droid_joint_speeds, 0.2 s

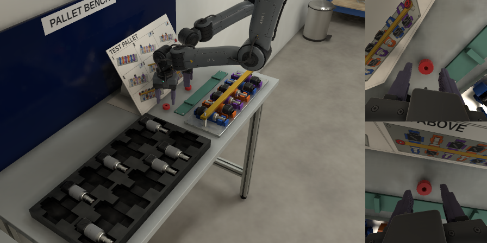R joints 1 1 -37 80 -9 -80 46, 342 -17 48, 0 0 -100, 0 -100 0, 52. L joints 0 1 -14 80 -8 -79 -63, 405 149 46, 0 0 -100, -100 -7 0, 52. Torso joints 707. Base. Camera 87 1380 948, 15 -77 -63, -98 -20 0

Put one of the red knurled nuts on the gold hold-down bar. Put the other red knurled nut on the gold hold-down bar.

[0.02, -0.01, -0.01, -0.06, 0.01, 0.04, 0.00, 0.44, 0.00, 0.00, 0.00, 0.00, 0.00, 0.00, 0.00, 0.45, 0.000, 0.000, 0.000, 0.00]
